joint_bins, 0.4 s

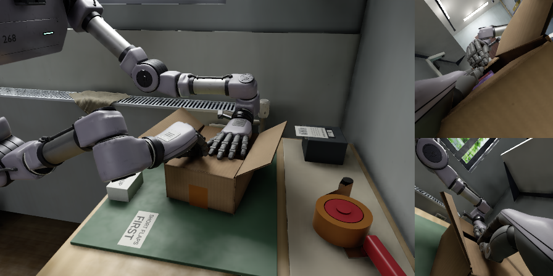R joints 9 -3 109 65 -74 -57, 514 -36 849, 29 61 -74, 33 67 67, 0, tips 13 46 121, 21 52 125, 5 51 125, -11 51 122, -29 52 109. L joints 43 -2 49 65 -95 -89, 582 46 776, -4 -49 -87, 9 87 -49, 29, tips 54 -104 75, 30 -144 96, 5 -154 101, -20 -145 97, -44 -122 85. Torso joints 372. Base. Camera 708 -617 1182, -23 87 -44, 97 26 0

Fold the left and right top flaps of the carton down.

127 128 129 128 128 129 0 127 123 130 128 131 130 128 130 129 128 128 128 128 128 128 128 128 128 128 128 128 77 129 128 128 128 128 128 128 128 128 128 128 128 128 128 128 128 128 128 128
